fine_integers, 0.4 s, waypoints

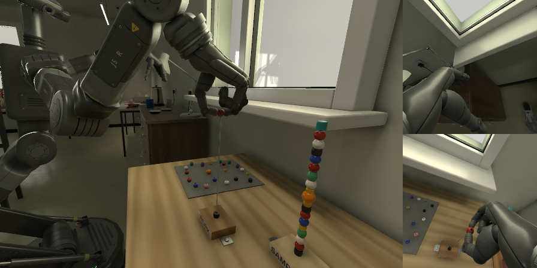R 271 -768 258, 13 18 -97, 81 -59 0, 3, tips 17 33 106, 18 59 108, 6 44 67, -10 41 59, -21 41 53. L 496 -86 363, 0 0 -100, -100 0 0, 96, tips 15 12 123, 21 -106 124, 4 -106 125, -13 -107 122, -28 -104 102. Camera -2 -1010 315, 65 72 -25, 74 -67 2
27066,-76829,25780,-26917,-13736,-3082,316,1744,3291,10618,1821,5853,10812,617,4361,6676,-982,4133,5946,-2142,4085,5336,49615,-8605,36259,-22217,22210,39,9600,1507,1197,12309,2108,-10567,12423,400,-10621,12529,-1252,-10687,12155,-2814,-10439,10221

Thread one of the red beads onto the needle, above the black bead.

27098,-76773,23189,-26655,-13598,-3683,47,1716,3396,10524,1865,5472,10643,612,4363,6668,-1038,4101,6017,-2056,4000,5400,49604,-8574,36267,-22220,22213,22,9600,1507,1197,12309,2108,-10567,12423,399,-10621,12529,-1252,-10688,12155,-2814,-10439,10221
